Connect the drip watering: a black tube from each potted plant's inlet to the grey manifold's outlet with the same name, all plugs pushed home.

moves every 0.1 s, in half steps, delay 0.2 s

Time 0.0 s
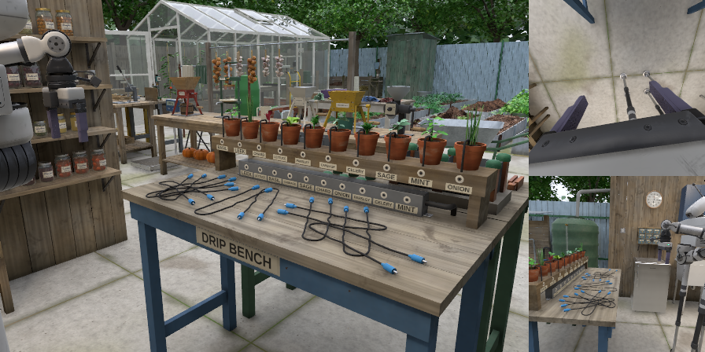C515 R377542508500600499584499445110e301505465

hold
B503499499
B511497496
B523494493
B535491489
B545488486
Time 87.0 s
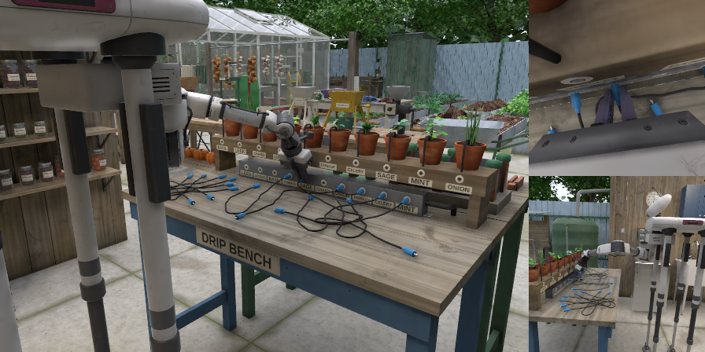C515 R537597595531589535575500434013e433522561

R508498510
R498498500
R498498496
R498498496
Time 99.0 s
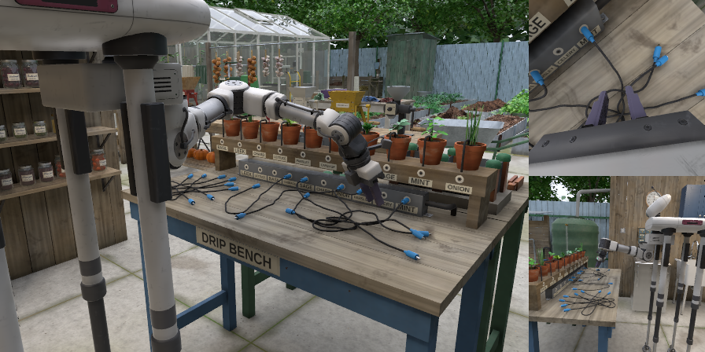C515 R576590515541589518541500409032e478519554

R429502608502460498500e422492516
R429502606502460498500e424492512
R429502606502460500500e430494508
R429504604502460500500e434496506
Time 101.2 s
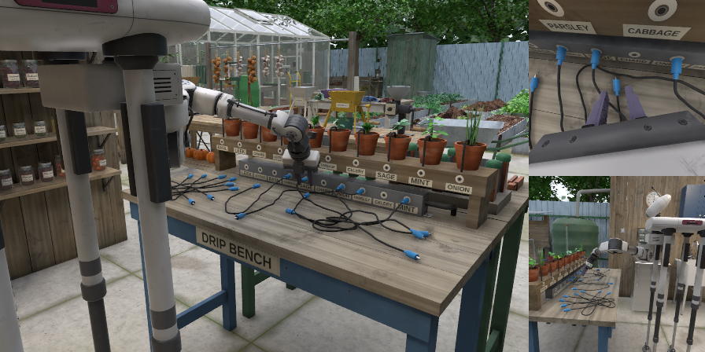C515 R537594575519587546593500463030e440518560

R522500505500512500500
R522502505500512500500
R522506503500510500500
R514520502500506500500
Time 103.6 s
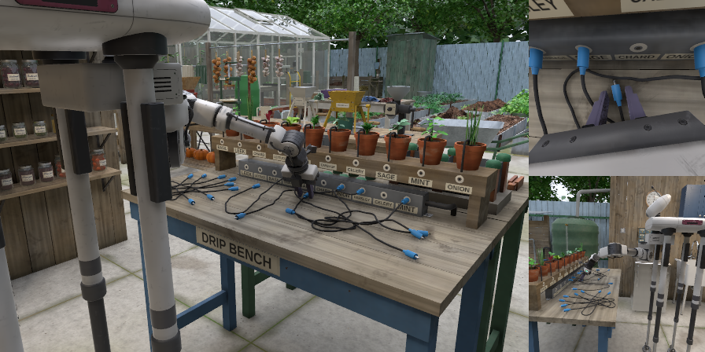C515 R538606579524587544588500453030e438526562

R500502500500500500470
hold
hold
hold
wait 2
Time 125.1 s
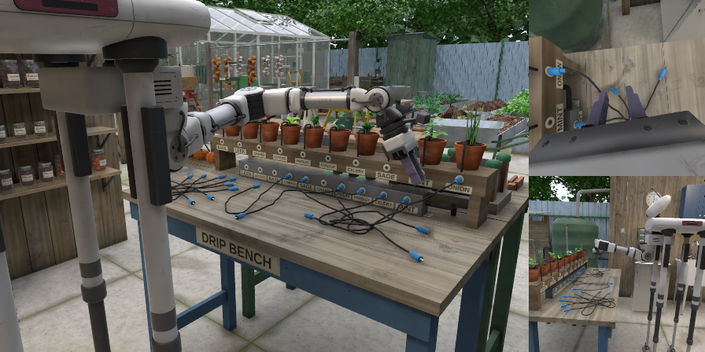C515 R601571496544587476451501413031e493522547

R500594506500460500500e520514491
R500580504500474500500e518520493
R500552502500484500500e512516496
R498524502e504508500
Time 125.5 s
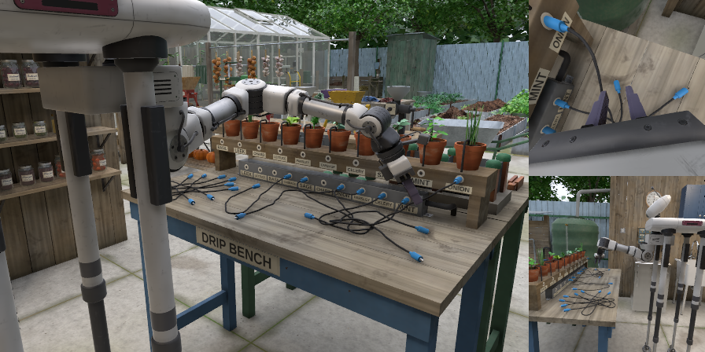C515 R601587498550587496491500400031e494519545

hold
R500500500
hold
hold
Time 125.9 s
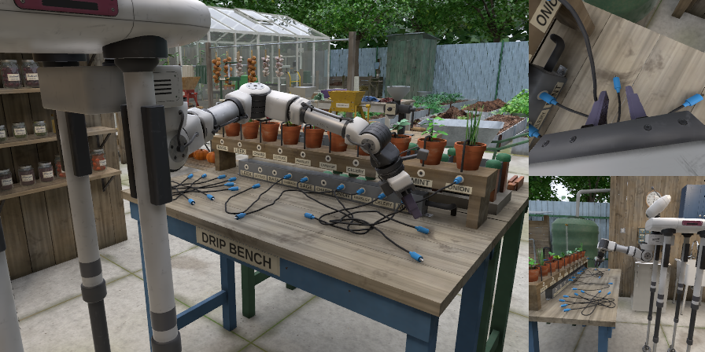C515 R601594499550587499498500400031e496521544

hold
R506512500500500504500
R514528502500500506500
R520542501498500508500
R520548501500500508500
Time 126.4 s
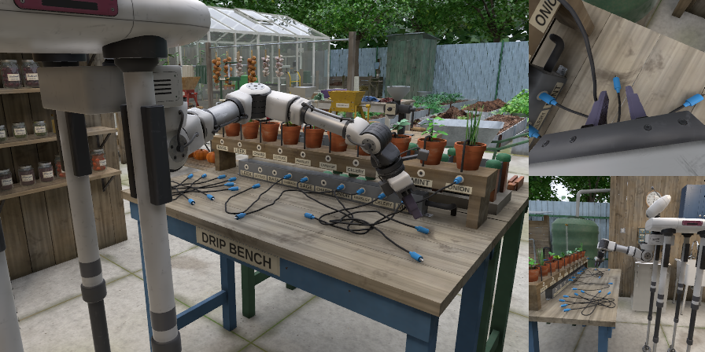C515 R601595499549587499498500400031e497522544

R516538500500500504500e524520485
R510526500
R504512500
hold
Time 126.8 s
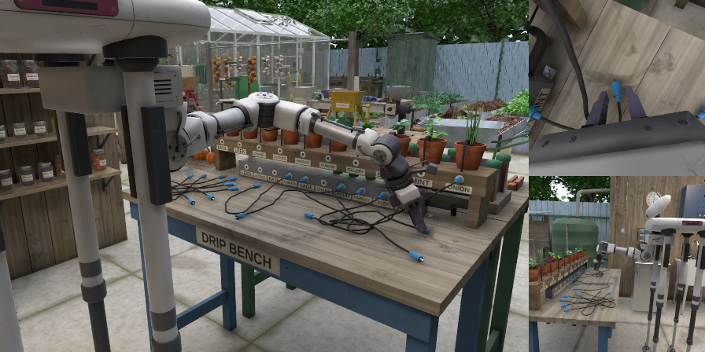C515 R605604499544590499498500400031e502528541

hold
R500500500500500500469
hold
hold
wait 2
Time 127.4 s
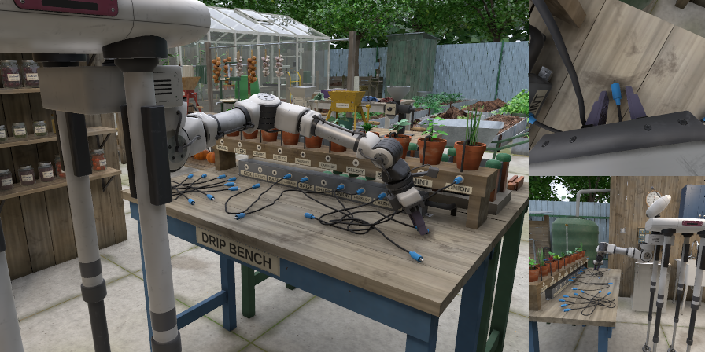C515 R606605499545589499498500400030e503529541

hold
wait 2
R500490500
R500476500
R496454506500498500500
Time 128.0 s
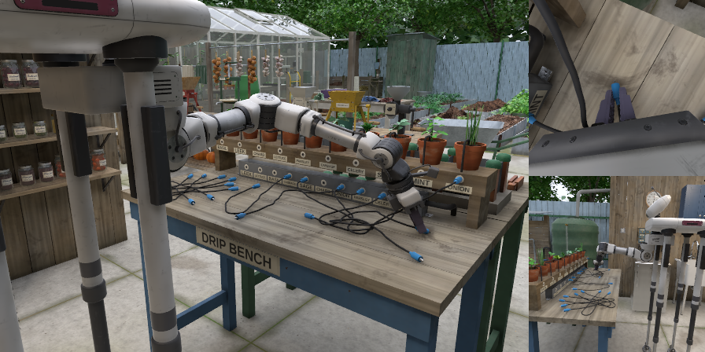C515 R606605499545589499498500400011e503529541

R488432512500494500500e484460504
R481410521500490500500e470442509
R471400531500486500500e460436511
R461400545500478498500
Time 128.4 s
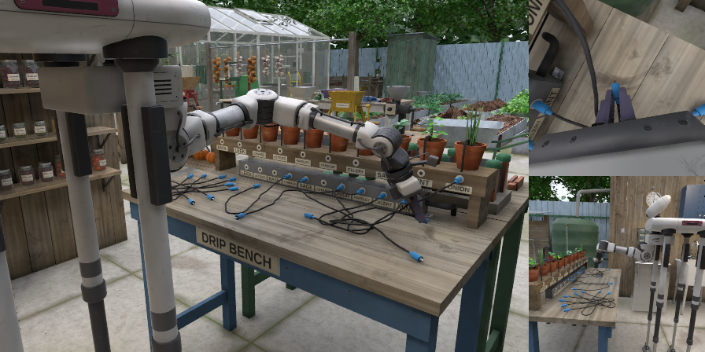C515 R605596500545589500500500400011e500524542

R452414557500472498500e443468526
R438438572500466498500e435494536
R428464584500460498500e427508542
R421484594502456498500e423500536
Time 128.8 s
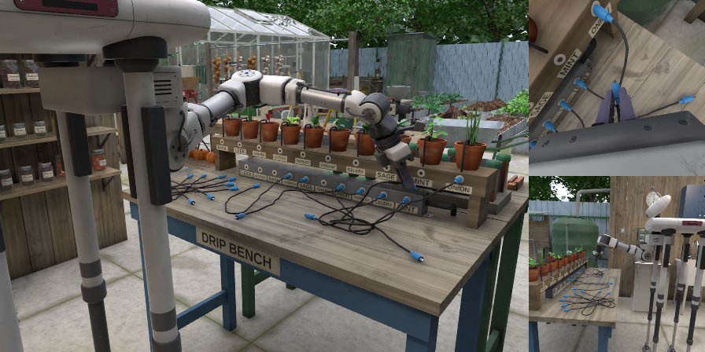C515 R597575509545589507515500401011e490513545

R417496599502452498500e421488528
R413502599502452498500e423506528
R415502599502454498500e423518528
R429506594502458498500e437510518
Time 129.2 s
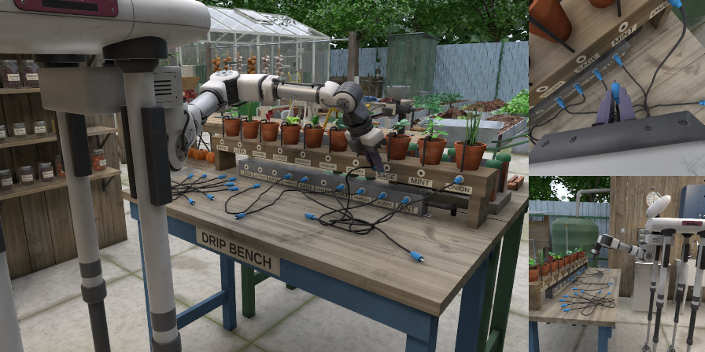C515 R580570529543588522546500411011e473512553

R446510584502464498500
R476516569502476500500
R502520554502488500500
R513520536
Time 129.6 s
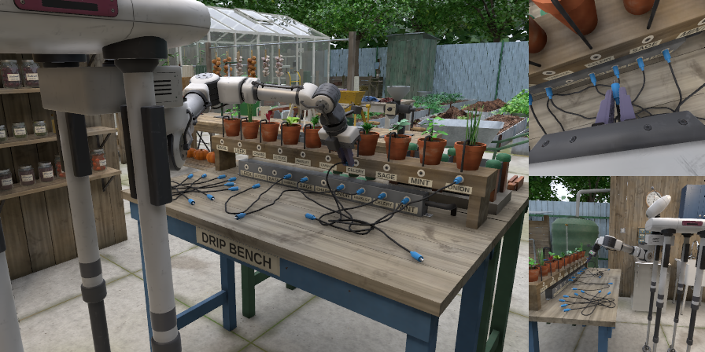C515 R566571547536587534569500427011e459515558

R513514520500498500500
R506506508
hold
hold
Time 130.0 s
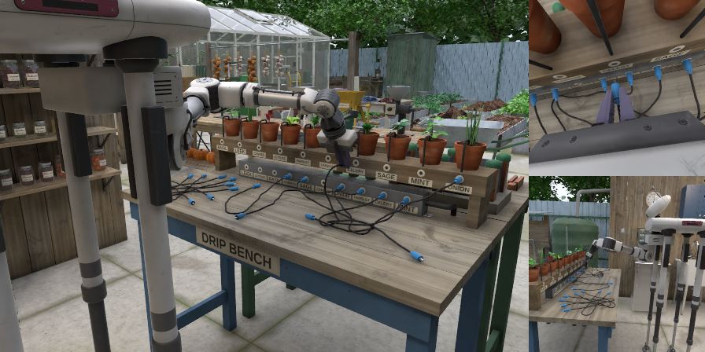C515 R566575557533587537575500434011e460518559

hold
hold
R510500506516502486500e492496500
R518500511531502473500e490494500
R520498511531502473500
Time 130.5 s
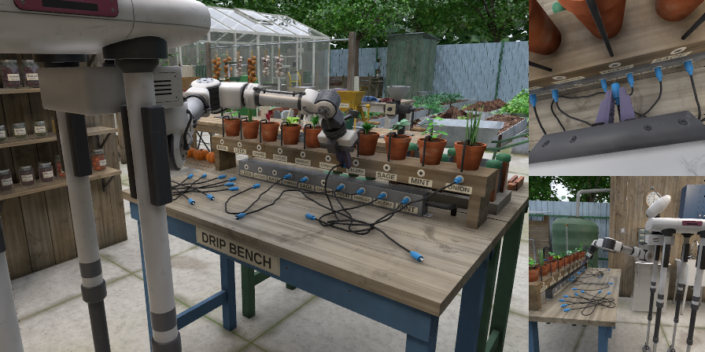C515 R567575558534586539575500434011e460518559

R520496511521502479500
R518498515512500490500
R514500516
R512500514
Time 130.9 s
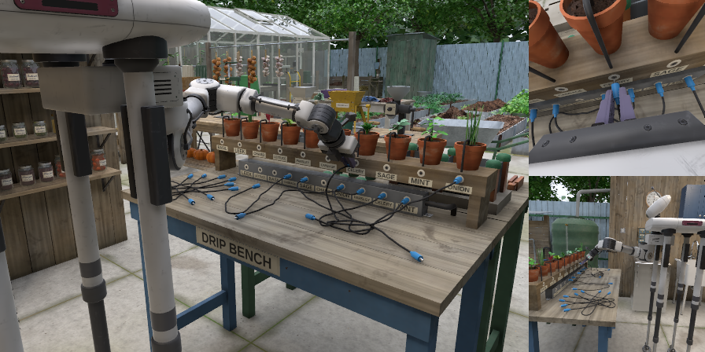C515 R571575561548570553574500433011e459518559

R512500514
hold
hold
R512502516
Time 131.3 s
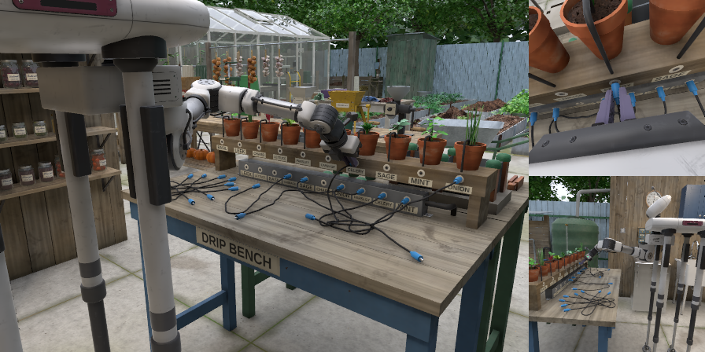C515 R572575562547570554575500433011e460519559

R517502520
R519502521e508498498
R519502521
R519502523
